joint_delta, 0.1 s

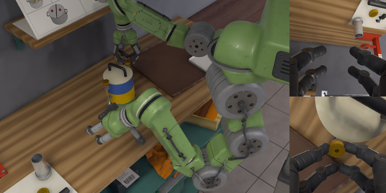R joints -13 31 49 35 113 151 102, 627 -91 190, 3 -7 -100, 89 45 0, 20, tips 18 -18 146, 18 17 146, -18 7 143, -18 -7 143. L joints 39 -16 34 139 149 149 15, 421 321 277, 75 1 -67, -2 100 0, 35, tips 18 26 147, 18 -26 146, -18 -26 146, -18 26 146. Torso joints 736. Base. Camera -103 784 997, 45 -59 -67, -83 -56 -6

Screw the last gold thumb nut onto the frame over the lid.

R498505504477483520744485t500509497i500489497m500499499r500501499 L501502485506511485508501t500501500i500500501m500500501r500500501 T504 B500500500
